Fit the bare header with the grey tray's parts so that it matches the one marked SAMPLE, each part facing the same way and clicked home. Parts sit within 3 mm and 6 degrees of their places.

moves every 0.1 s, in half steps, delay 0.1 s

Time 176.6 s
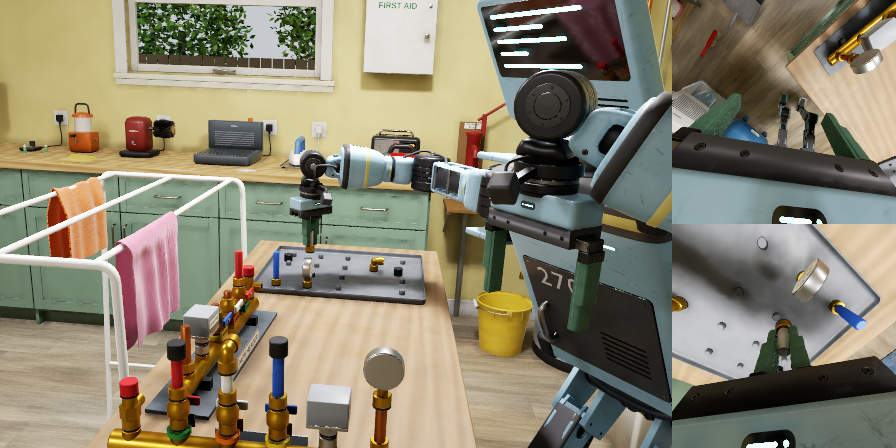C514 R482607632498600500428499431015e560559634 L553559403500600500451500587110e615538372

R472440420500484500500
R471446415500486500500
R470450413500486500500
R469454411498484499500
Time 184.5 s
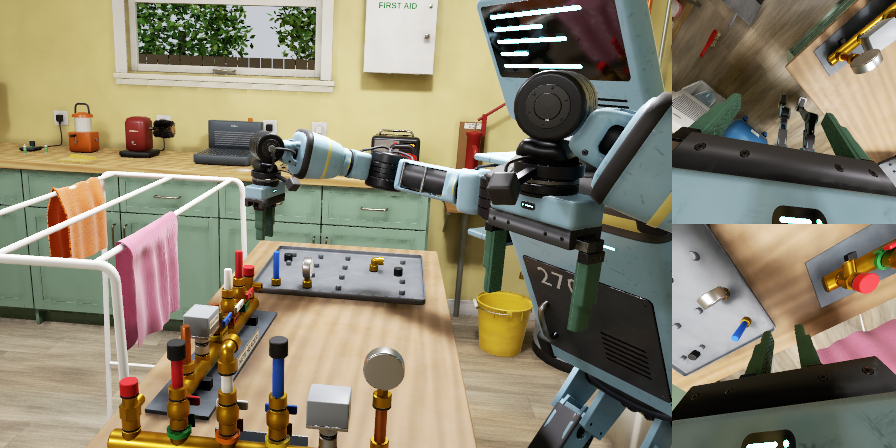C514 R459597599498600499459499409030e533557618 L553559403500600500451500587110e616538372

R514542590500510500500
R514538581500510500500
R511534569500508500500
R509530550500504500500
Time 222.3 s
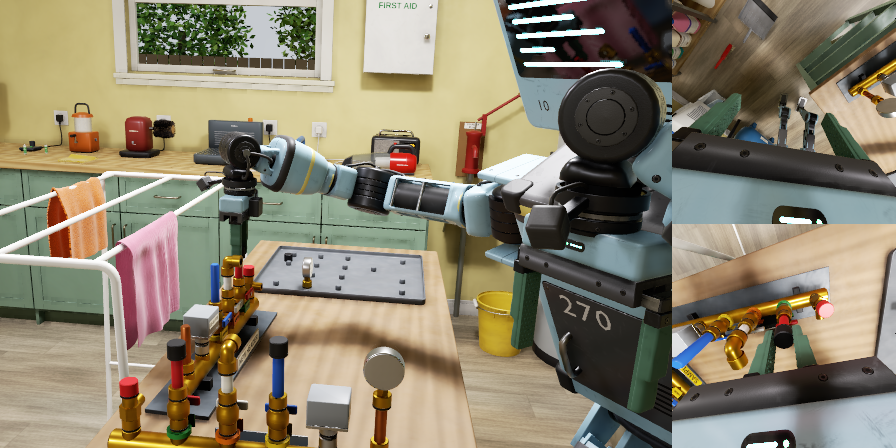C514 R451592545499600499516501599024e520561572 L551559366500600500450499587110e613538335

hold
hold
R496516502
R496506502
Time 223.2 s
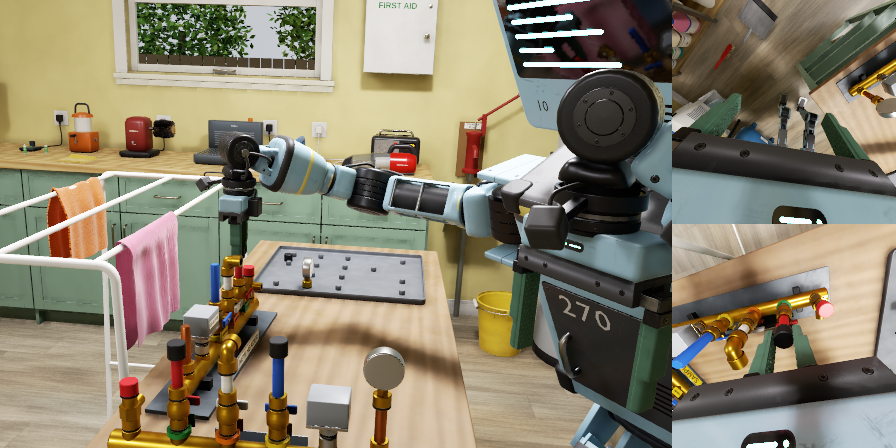C514 R451592545500600499516501599024e520561571 L551559366500600500450500587110e613538335

hold
hold
hold
hold
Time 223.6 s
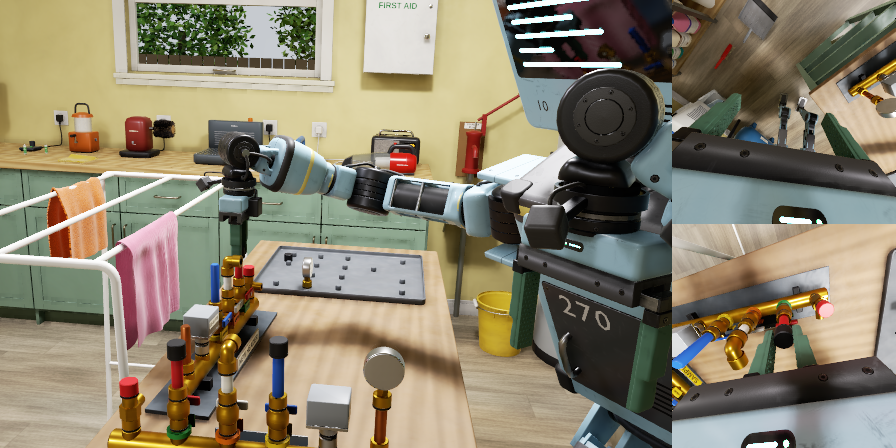C514 R451591545499600499516501599036e520561571 L551559366500600500450500587110e613538335

hold
R500488500
R500470500
R503460508500504500500
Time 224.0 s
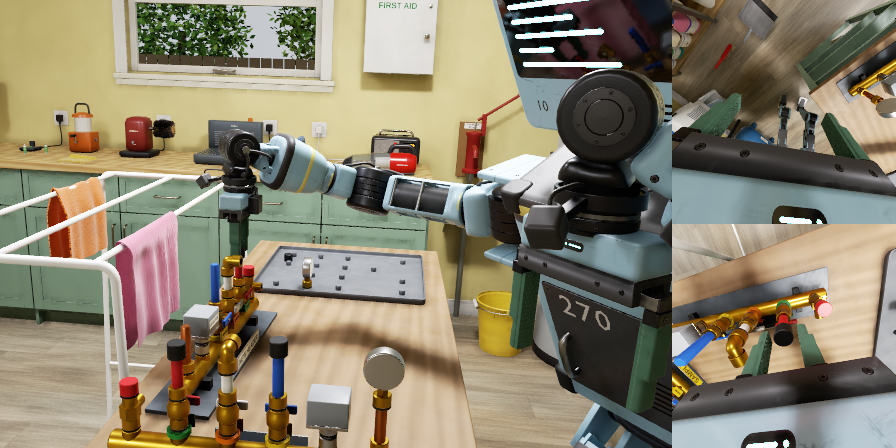C514 R451588545499600499516501599036e519560571 L551559366500600500450500587110e613538335

R510464525500514500500
R517476541500524500500
R525492554500532500500
R528502559500536500500
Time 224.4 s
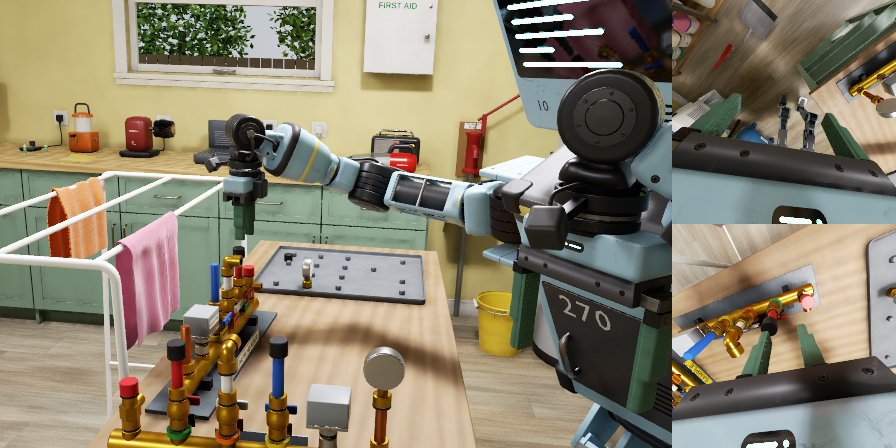C514 R454583554499600499532501595036e523558575 L551559366500600500450500587110e613538335

R527506561500536500500
R527510561500536497500
R527514561500536497500
R527516561500536500500
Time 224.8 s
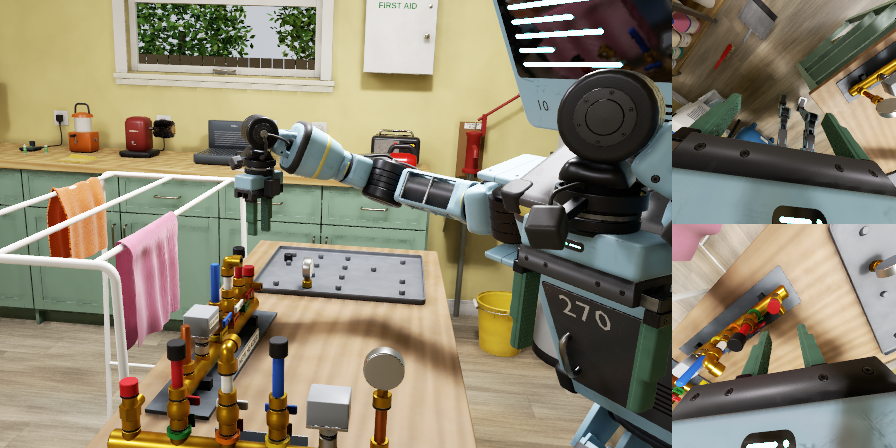C514 R460585567500600499557500582036e531557583 L551559366500600500450500587110e613538335

R529516560500536500500
R529518560500536500500
R527520561500536500500
R527520561500536500500e537494525
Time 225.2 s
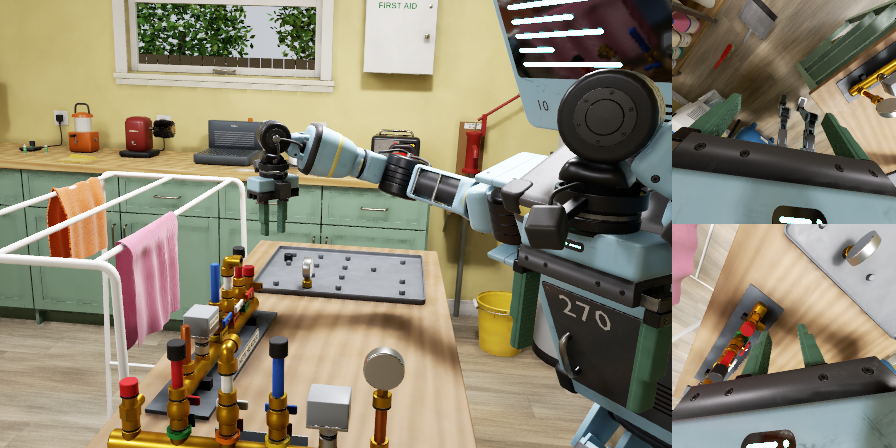C514 R466589581500600499578501563036e540554589 L551559366500600500450500587110e613538335

R527522561500536500500
R528524559500536500500
R528524559500536500500
R527526561500536500500
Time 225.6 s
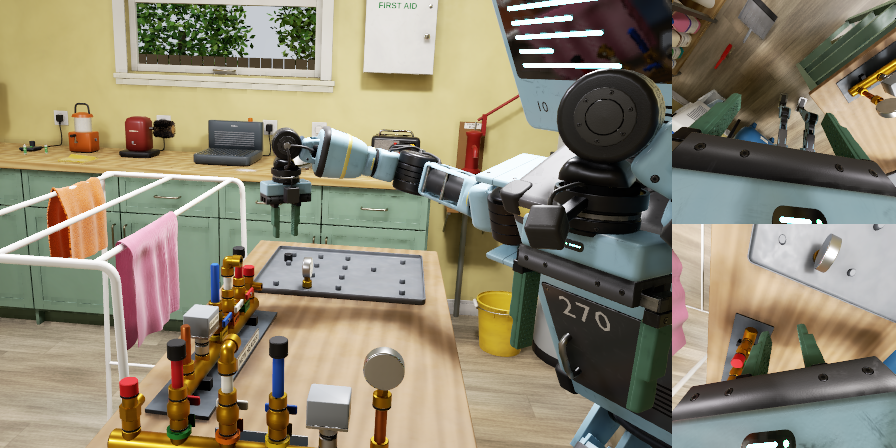C514 R472594594500600499592501539036e548552593 L551559366500600500450500587110e613538335

R527528561500536500500
R527530561500536500500
R528532562500536500500
R528536559500536500500
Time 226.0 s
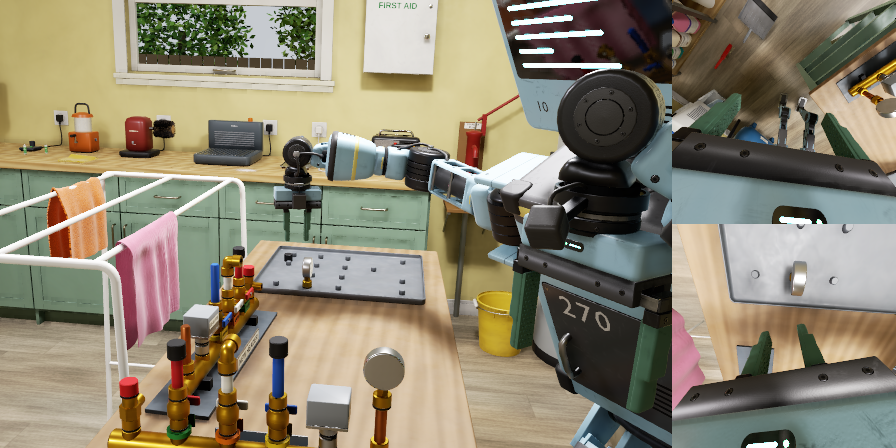C514 R478601607500600499599500512036e554550596 L551559366500600500450500587110e613538335

R526542558500534500500
R520542547500528500500e512510505
R513538530500518500500e509508502
R508528515500510500500e504504501
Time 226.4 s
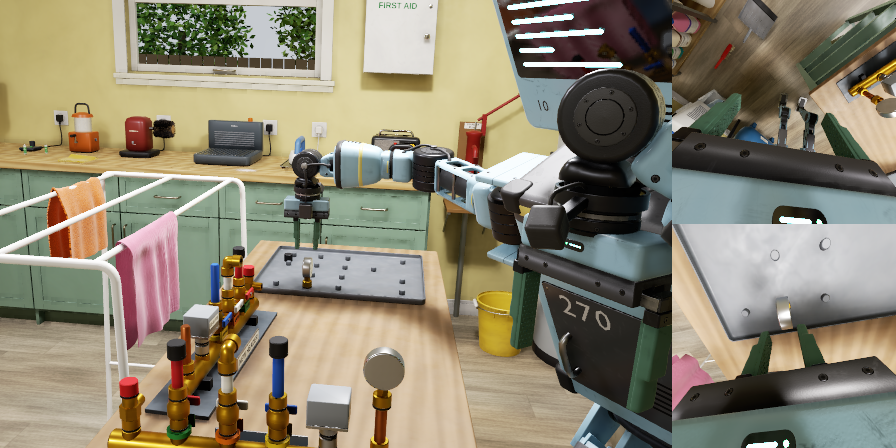C514 R482610617499600498600500491036e557551597 L551559366500600500450500587110e613538335

R505512507e503502500
hold
hold
hold
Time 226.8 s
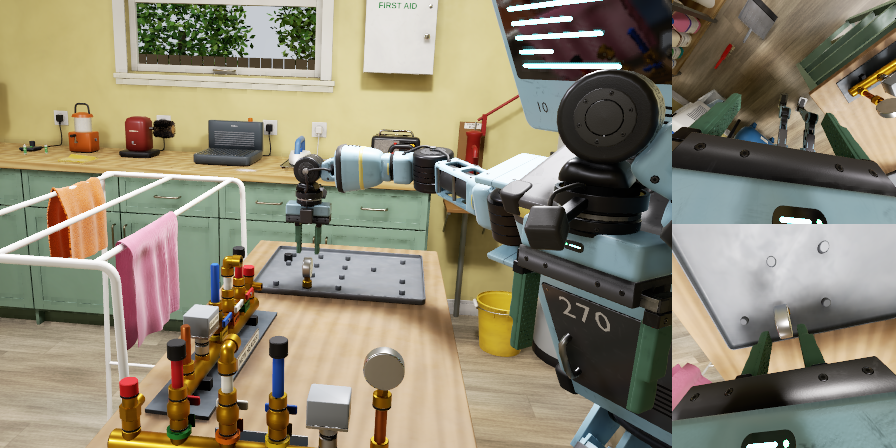C514 R483611618500600499599500489036e557551597 L551559366500600500450500587110e613538335

R500518500
R500536500
R498546499
R500548500
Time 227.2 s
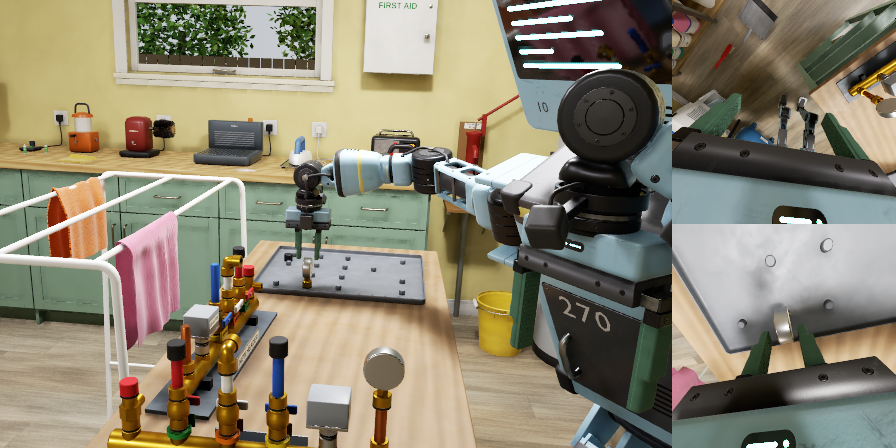C514 R483618618500600499599500489036e556552597 L551559366500600500450500587110e613538335

R500542500
R500532500
R500520500
R500508500
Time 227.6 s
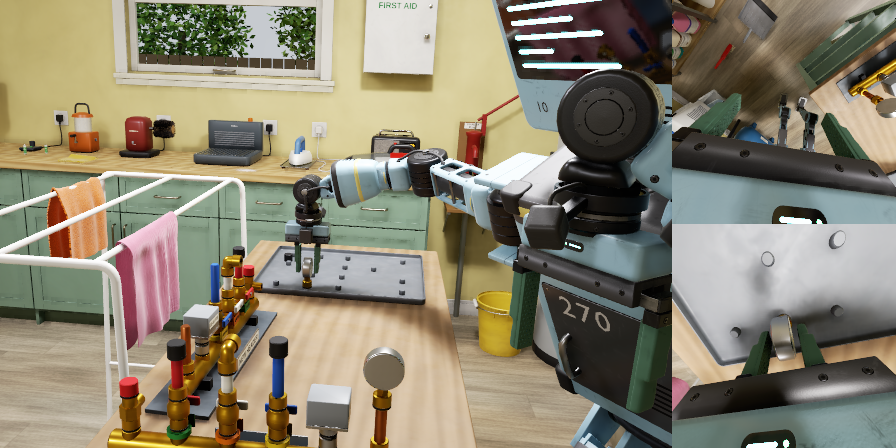C514 R483625618500600499599500489036e555553596 L551559366500600500450500587110e613538335

R500502500
R500500500499500502473
R500500500
hold
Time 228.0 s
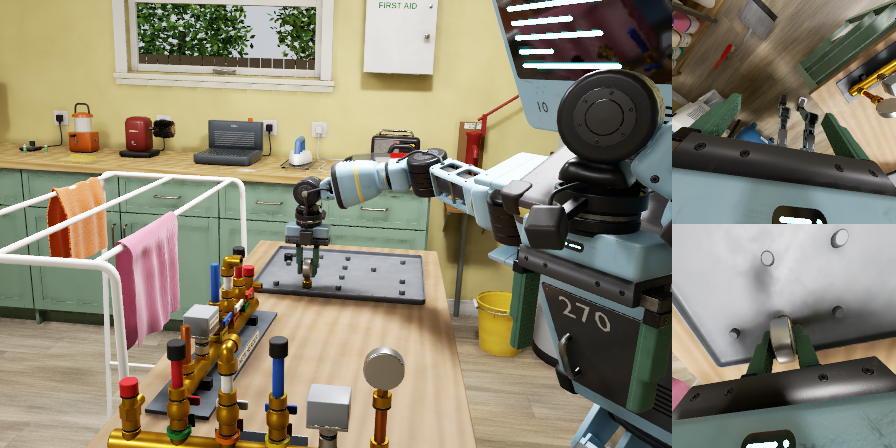C514 R483626618499600498599501489020e555553596 L551559366500600500450500587110e613538335

hold
R500498500
R500488500
R500476500
R500464500
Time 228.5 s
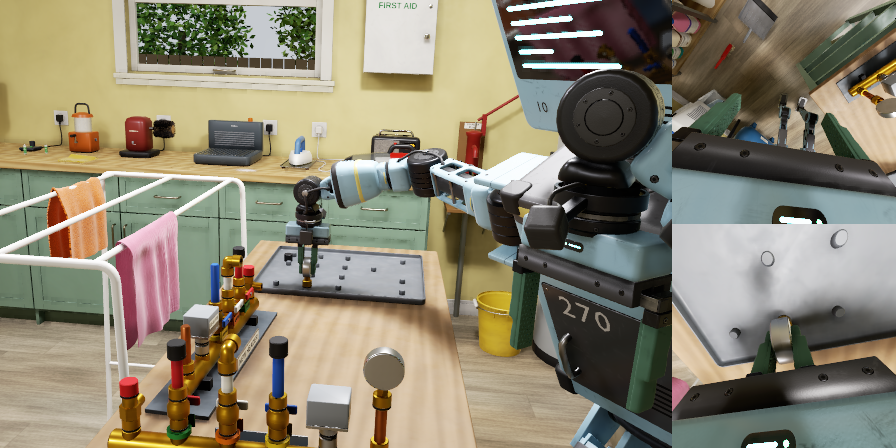C514 R483624618499600498599501489020e556552596 L551559366500600500450500587110e613538335

R500456500
R500460500e509500502
R500470500
R500484500
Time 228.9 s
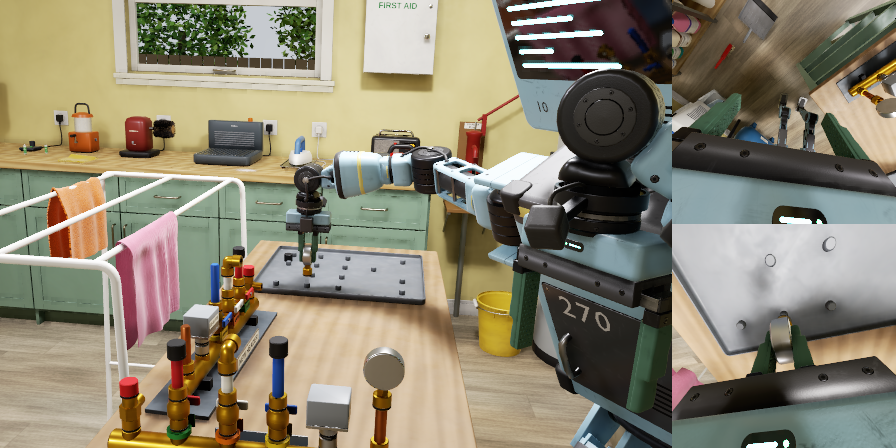C514 R483616618499600498599501489020e557552597 L551559366500600500450500587110e613538335

R500496500501500498500
R500500500
hold
hold
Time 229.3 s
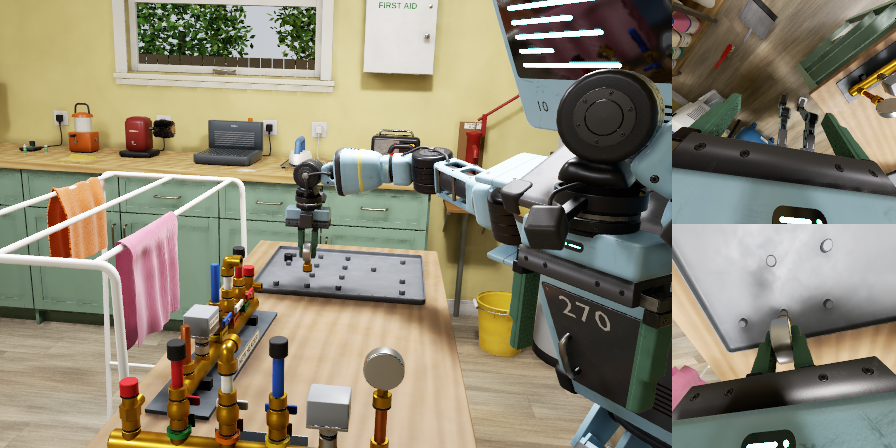C514 R483615618500600499599500489020e557552597 L551559366500600500450500587110e613538335

Re501492498
Re500484497
Re498478496
hold
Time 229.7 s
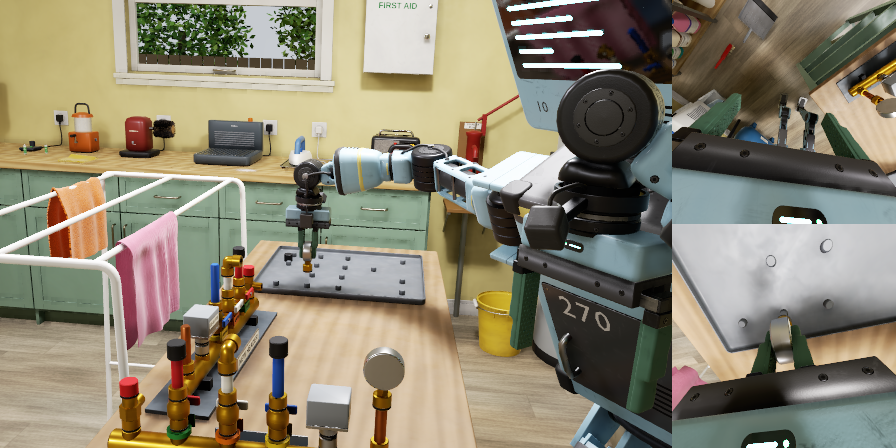C514 R483615618499600499599500489020e556549596 L551559366500600500450500587110e613538335

R500498500e495482496
Re494478495
Re495476493
Re495476493
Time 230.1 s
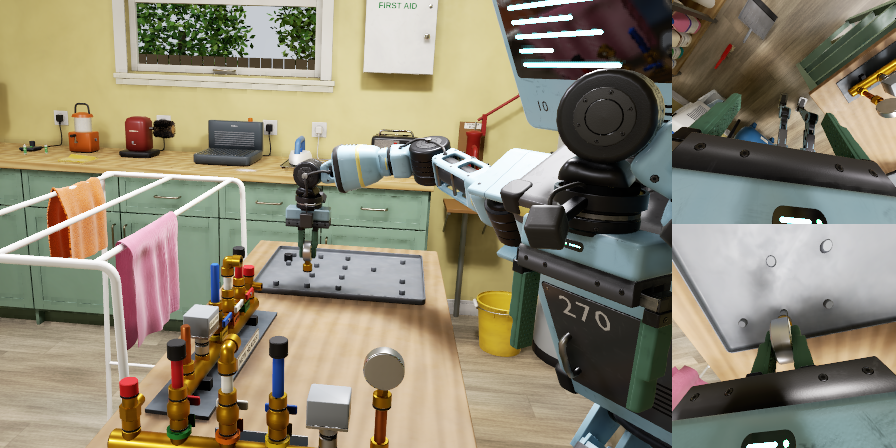C514 R483615618499600499599500489020e555545595 L551559366500600500450500587110e613538335

Re495480493
Re495480493
R500494500e497478492
R500474497
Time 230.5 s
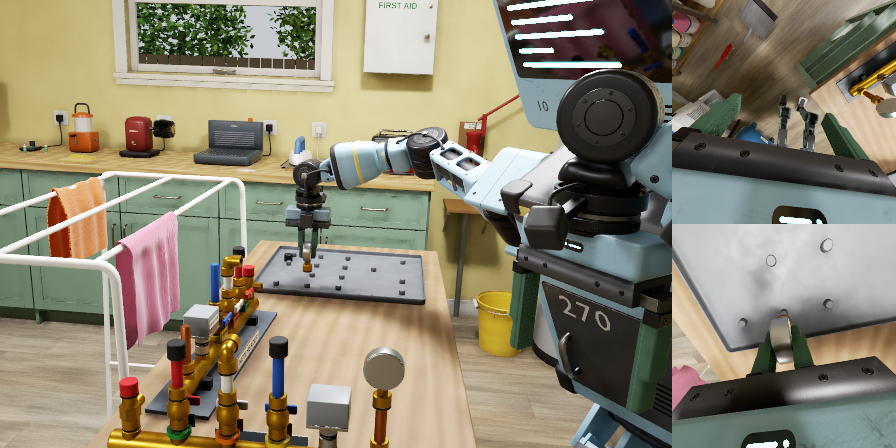C514 R483614618499600499599500489020e554540594 L551559366500600500450500587110e613538335

R496456489
R493436475
R488424460
R482424444
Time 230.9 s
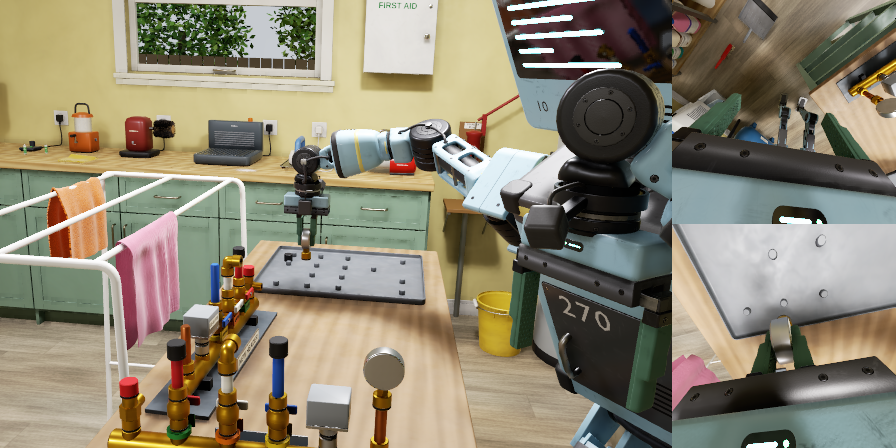C514 R481601613499600499599500489020e555535593 L551559366500600500450500587110e613538335

R480430432
R477438424500502500500
R474444418
R473450415e481498491
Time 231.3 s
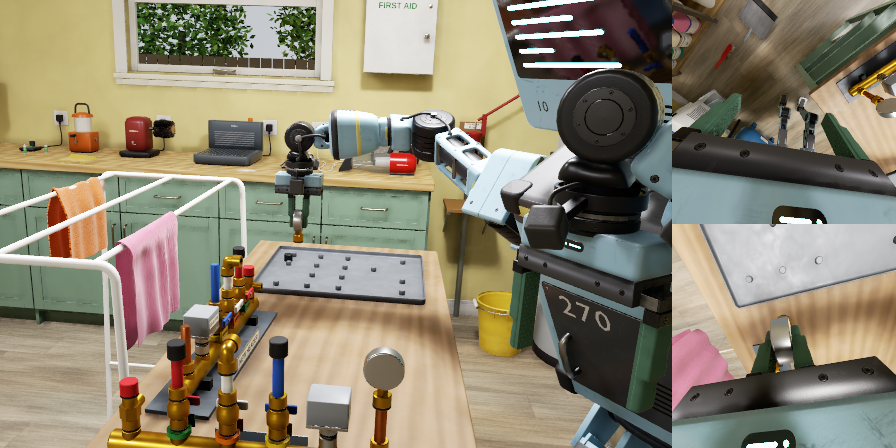C514 R476587596499600499599500488020e553530591 L551559366500600500450500587110e613538335

R473456412
R472462411
R471464408
R471466405
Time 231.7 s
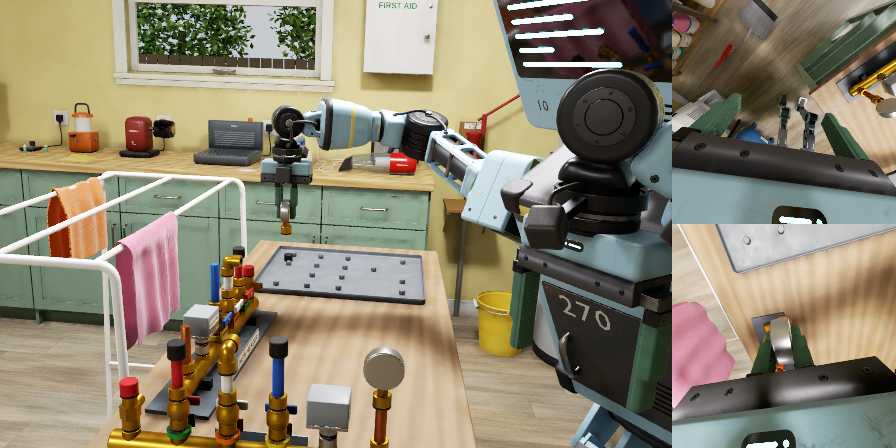C514 R470578577500600499599500488020e546530587 L551559366500600500450500587110e613538335

R470468407499502502500
R470472407
R471474405
R470476404
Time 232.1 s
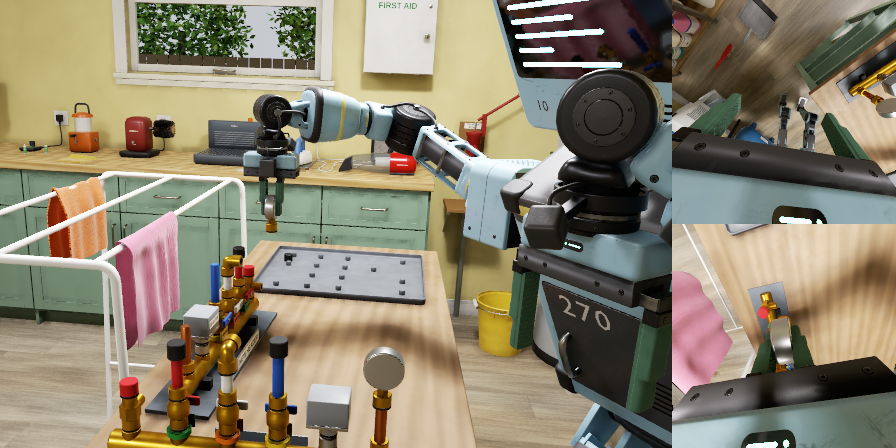C514 R464572556500600499599500487020e538524579 L551559366500600500450500587110e613538335

R468478403
R470482401
R470486401499502502500
R470488401e460478430
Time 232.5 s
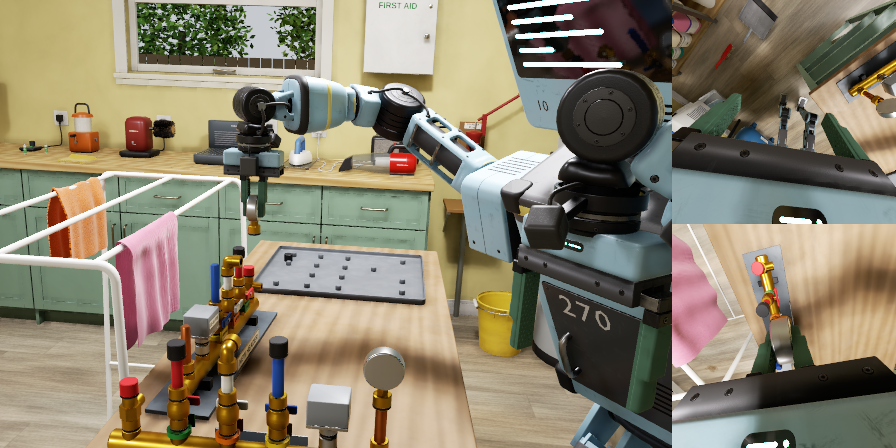C514 R458568535500600499599500486020e529515564 L551559366500600500450500587110e613538335

R468490403e461486429
R468494403e463488424
R470498401
R471504403
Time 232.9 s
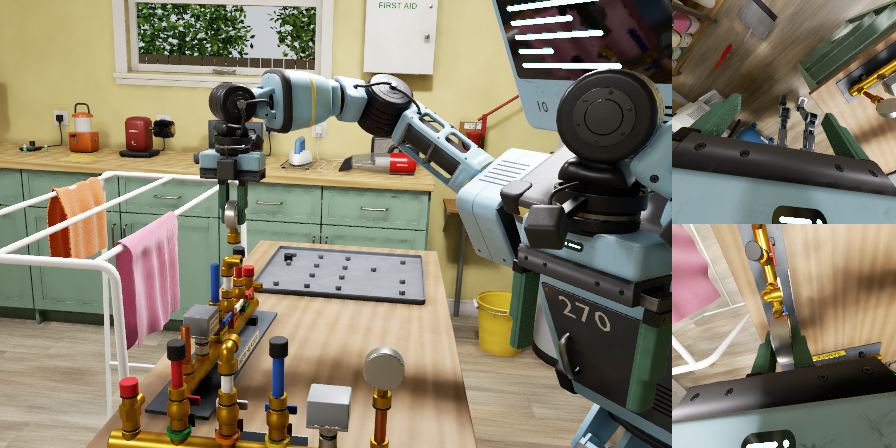C514 R451567513500600499599500486020e520513547 L551559366500600500450500587110e613538335

R470510404e460520427
R470516404499502502500e456538435
R470526407e459544432
R473536410e464544429
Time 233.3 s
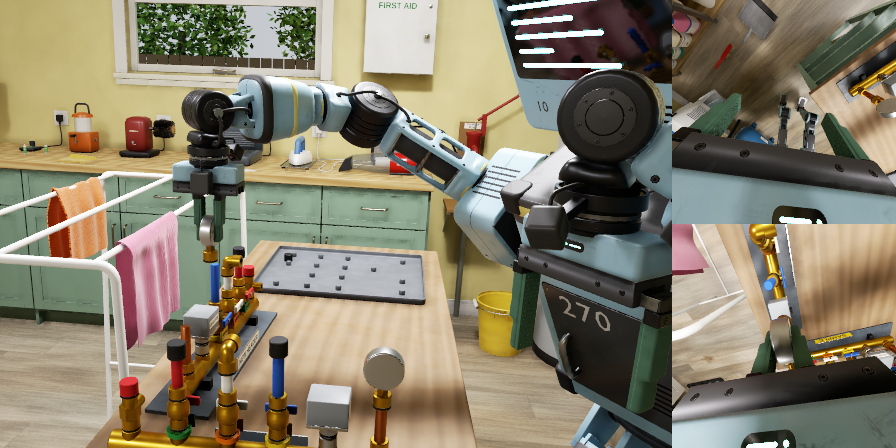C514 R444571492500600498599500485020e511519531 L551559366500600500450500587110e613538335

R476546418e469548433
R480556435e474550448
R486562456e475556470
R491556476e484544491
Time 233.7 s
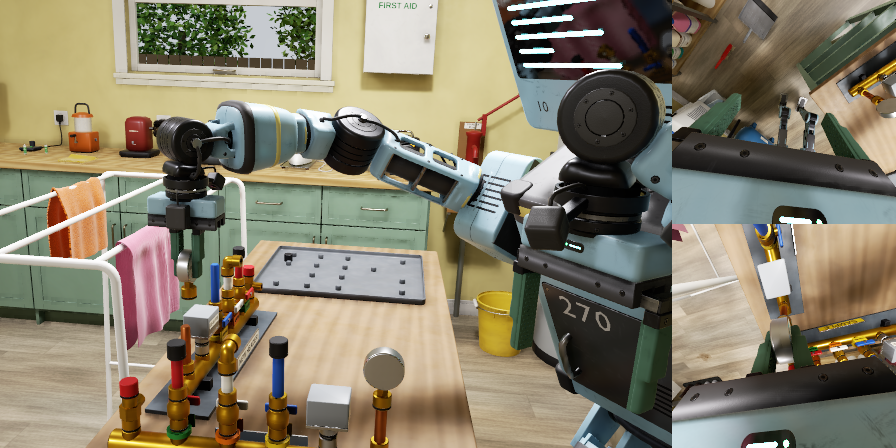C514 R440583477500600499599500485020e505531519 L551559366500600500450500587110e613538335

R497542492
R500520497
R501504498500500500500
hold
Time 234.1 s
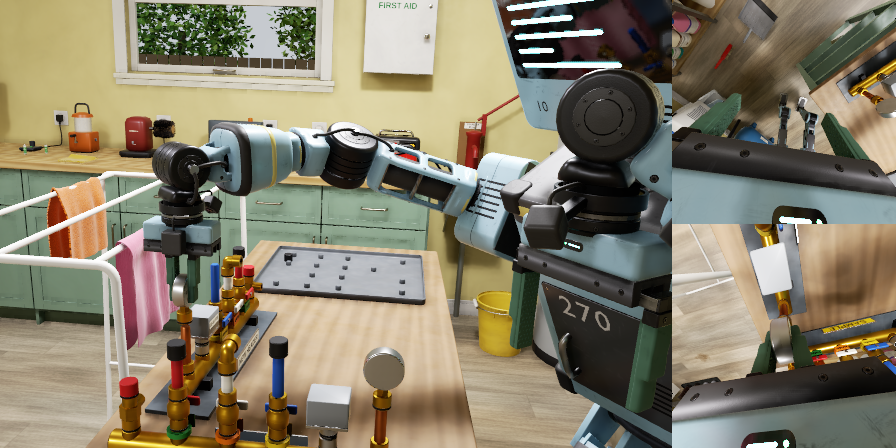C514 R439589476500600498599500485020e504534519 L551559366500600500450500587110e613538335

hold
R500502503
R500508503500502500500
R500512503
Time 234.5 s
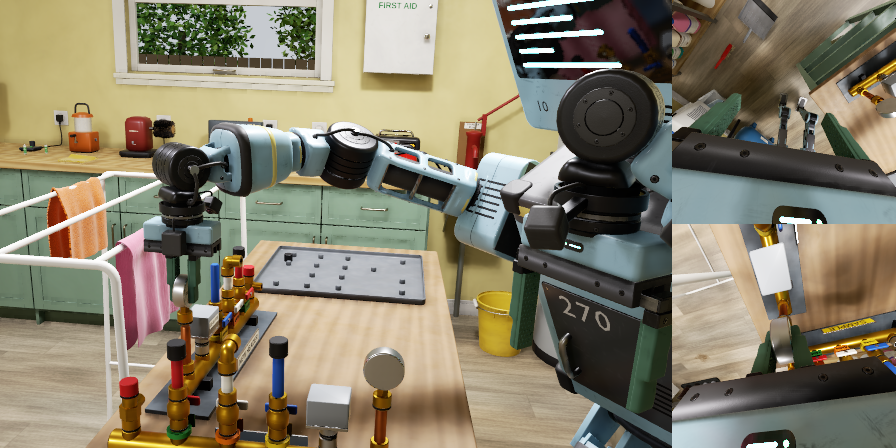C514 R439590476500600498599500484020e504534519 L551559366500600500450500587110e613538335

R502514501
R500516500
R499518502
R500522500
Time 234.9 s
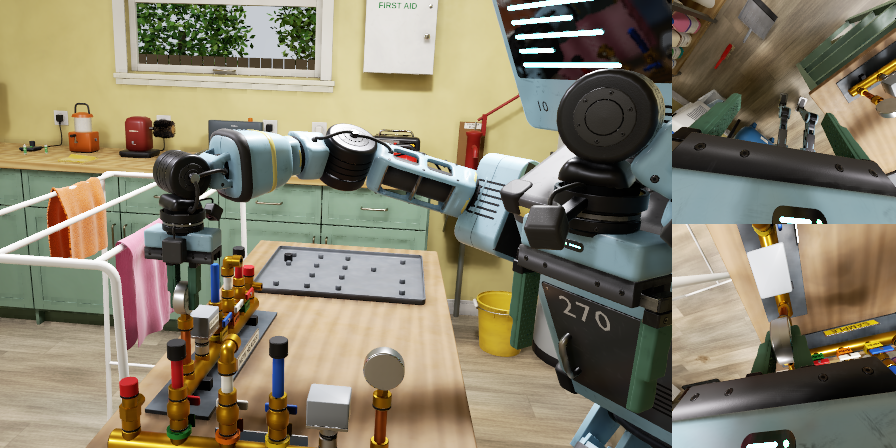C514 R439594476500600498599500484020e504536520 L551559366500600500450500587110e613538335

R500522500
R500522500
R500526500
hold
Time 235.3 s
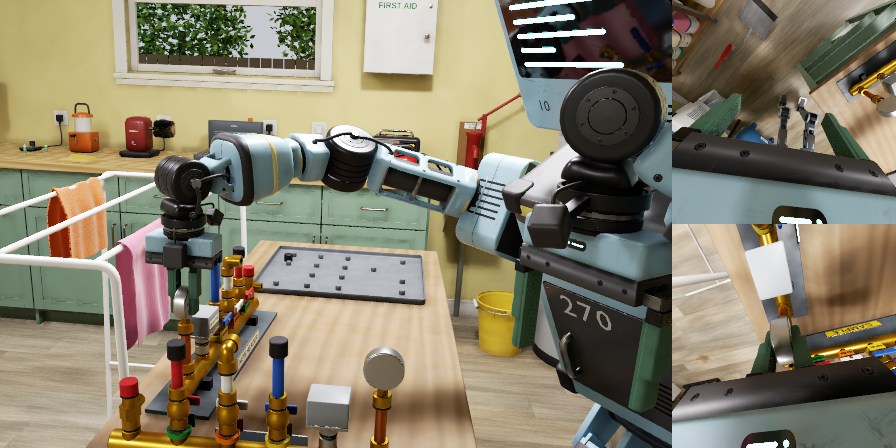C514 R439595476499600498599501484020e503536520 L551559366500600500450500587110e613538335

hold
R500514500
R500504500
R500498500
R501496498
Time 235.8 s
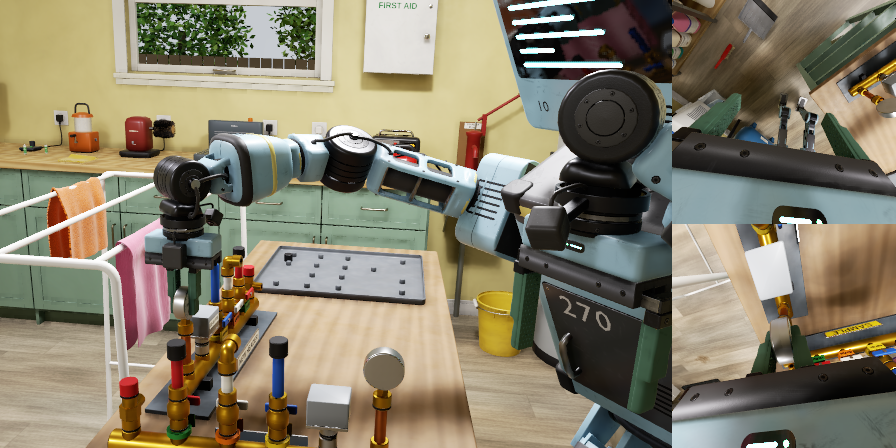C514 R439595476500600498599500484020e503536520 L551559366500600500450500587110e613538335

R501494498
hold
hold
R500498500
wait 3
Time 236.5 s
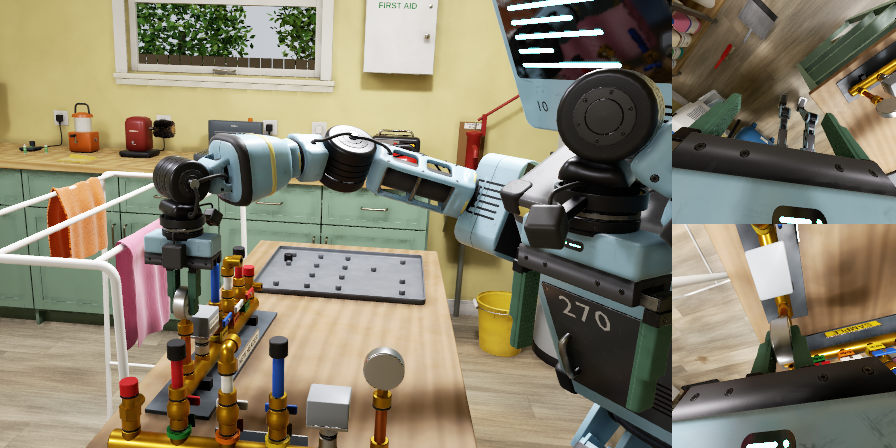C514 R439595476500600498599500484020e503536520 L551559366500600500450500587110e613538335

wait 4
R500500500500500500511
hold
hold
hold
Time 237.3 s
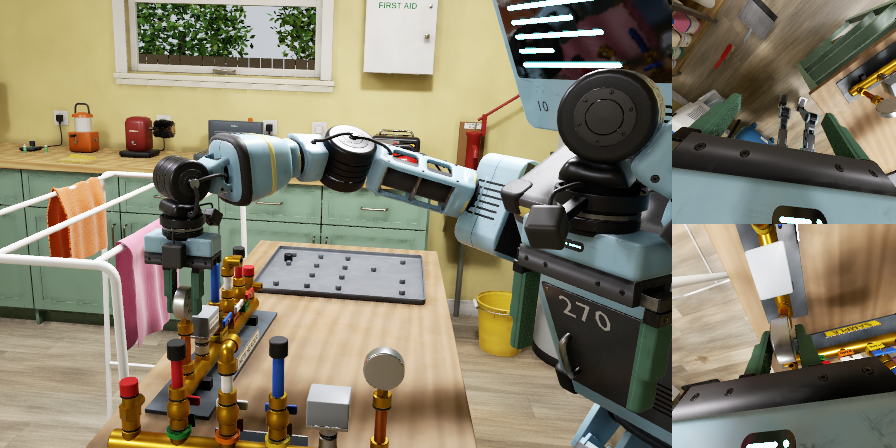C514 R439595476500600498599500484031e503536520 L551559366500600500450500587110e613538335

R500496500
R500478500
R500458500
R500442500e504484490
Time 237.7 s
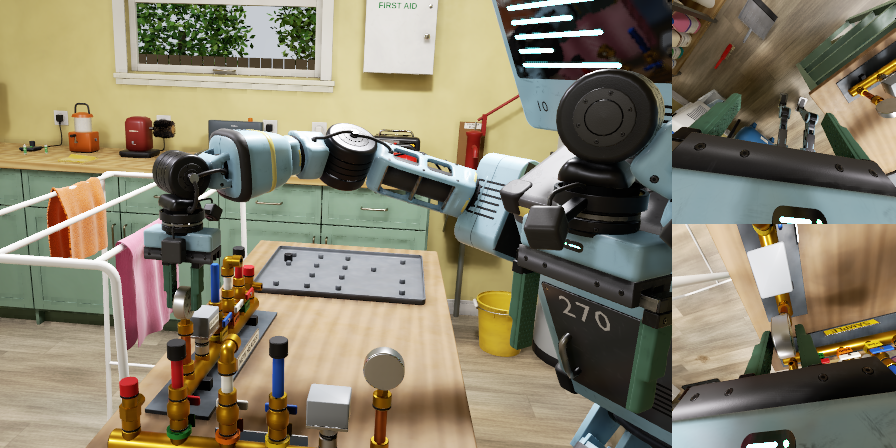C514 R439590476500600498599500484031e504534519 L551559366500600500450500587110e613538335

R501434498e502494494
R501444498e498502493
R500460500e495508490
R500480500e495512496
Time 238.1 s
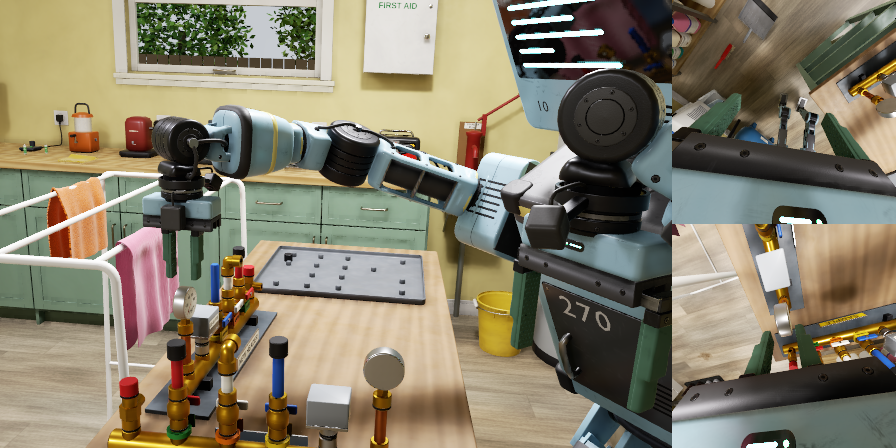C514 R439577476500600498599500484031e504534518 L551559366500600500450500587110e613538335

Re499506502
hold
hold
hold
B497496500
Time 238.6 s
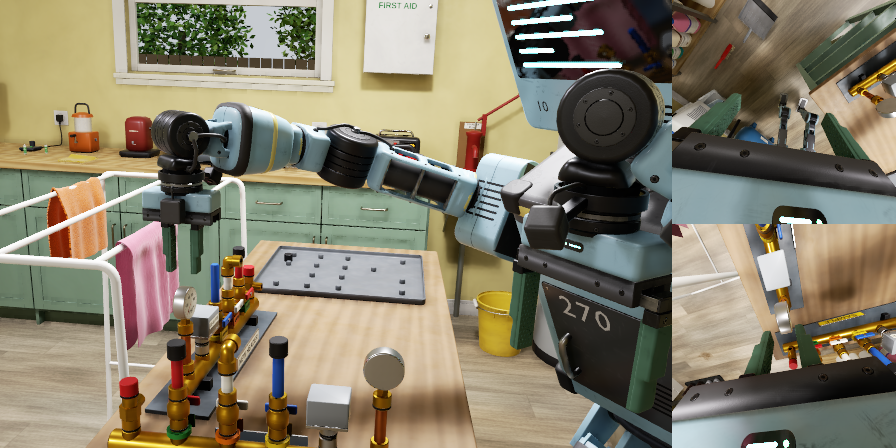C514 R439577476500600498599500484031e504534518 L551559366500600500450500587110e613538335

B493490500
B488484499
R500500506500500500500 B484479499
B480474499
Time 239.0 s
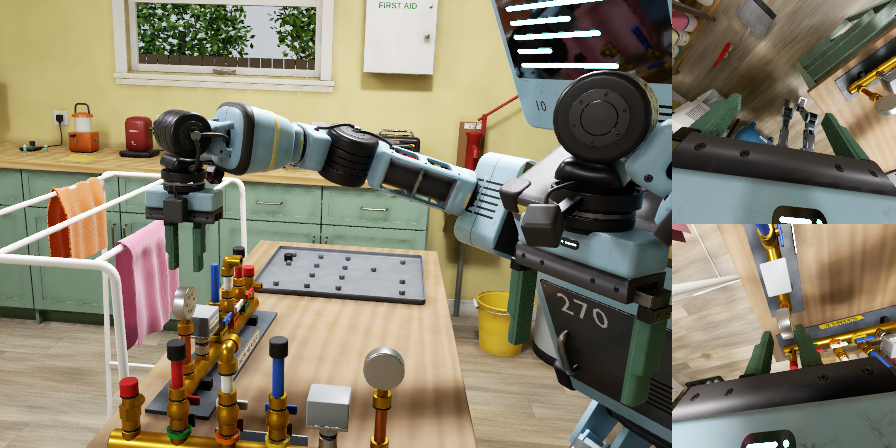C514 R440577483500600498599500484031e505534526 L551559372500600501450499587110e614538343

B478470499
B476468499
B475467499
B474466499
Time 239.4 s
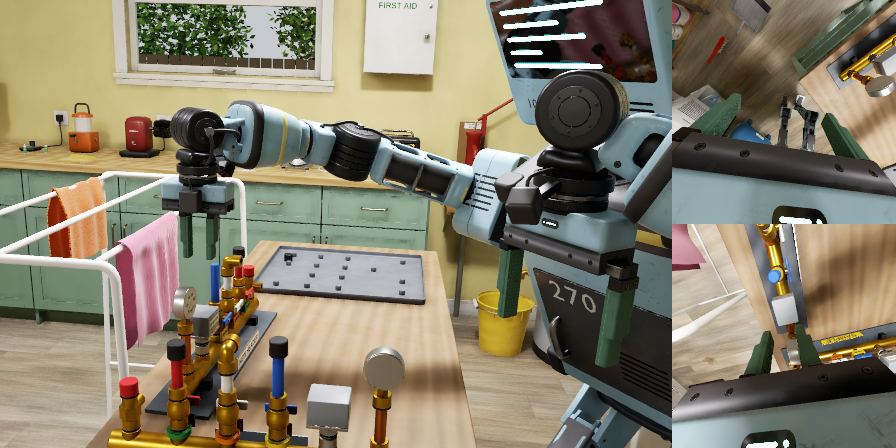C514 R442577500500600498599500484031e507534543 L553559390500600500451500587110e615538361

B475467499
B477469499
B479472499
B482476499
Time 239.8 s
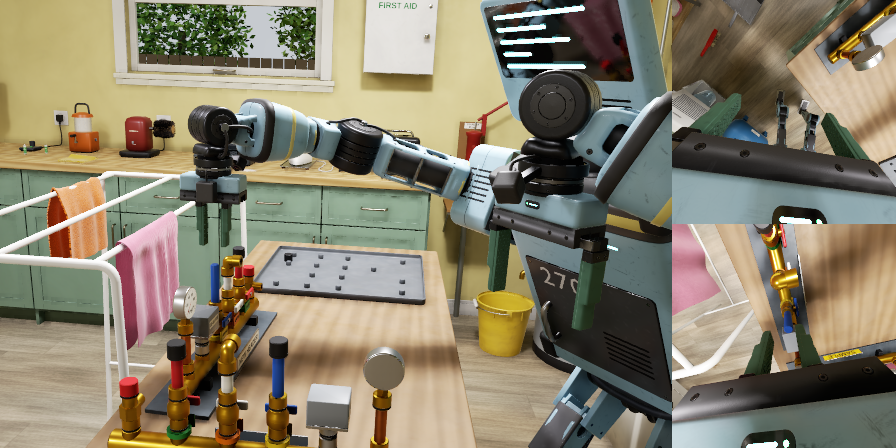C514 R445577519500600498599500483031e509534561 L555559408500600500451500587110e617538378

B486481499
B490486499
B494493500
hold
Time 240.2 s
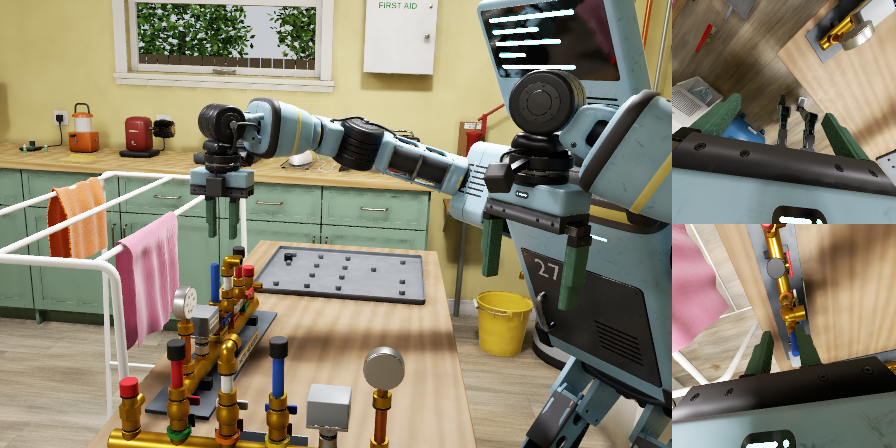C514 R446577529500600498599500483031e511534569 L556559418500600500451500587110e618538386

hold
hold
R499500502
hold
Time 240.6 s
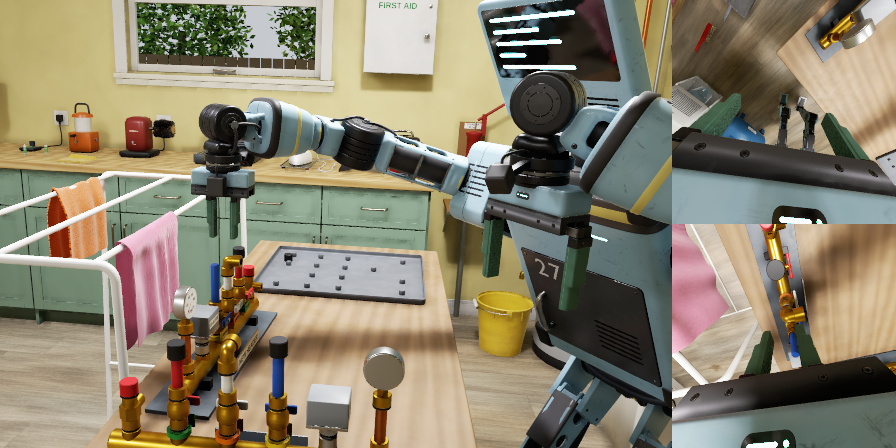C514 R446577528500600498599500483031e511534569 L556559417500600500451500587110e618538386

hold
hold
R500490497e500506497
R500484500e495510493
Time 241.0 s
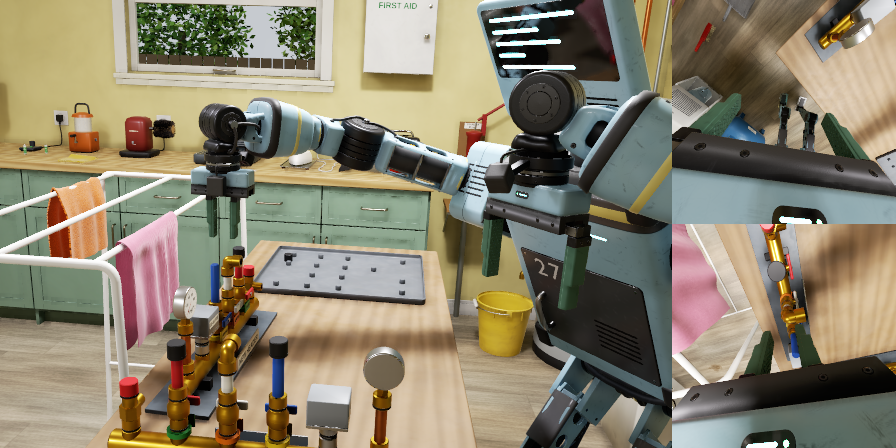C514 R446577528500600498599500483031e511535569 L556559417500600500451500587110e618538386

R499490502e498508496
Re500504500
hold
R502500501
